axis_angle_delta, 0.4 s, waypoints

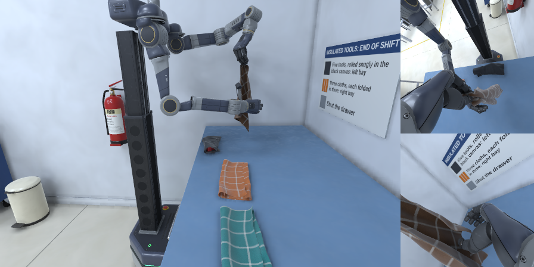R 532 60 1074, -4 98 -18, 100 4 0, 45, tips 15 17 124, 21 77 126, 4 77 125, -13 77 122, -28 80 110. L 485 67 1298, 26 16 -95, 82 48 31, 0, tips 13 -41 125, 22 -51 126, 3 -48 126, -13 -47 121, -28 -48 109. Base. Camera 389 -1168 1282, -12 95 -30, 99 11 -4

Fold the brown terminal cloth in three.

right position: 0.0 1.5 0.0; rotation: 0.24 0.27 -0.93 0.1; gripper: 4.5; thumb: 0.0 -0.1 0.0; index: 0.0 -0.1 0.0; middle: 0.0 0.0 0.0; ring: 0.0 0.0 0.0; little: 0.0 0.0 0.0
left position: 0.0 0.0 0.0; thumb: 0.4 -2.0 -0.8; index: -0.3 1.2 -0.5; middle: 0.1 0.5 -0.3
base: 0.0 0.0 0.0
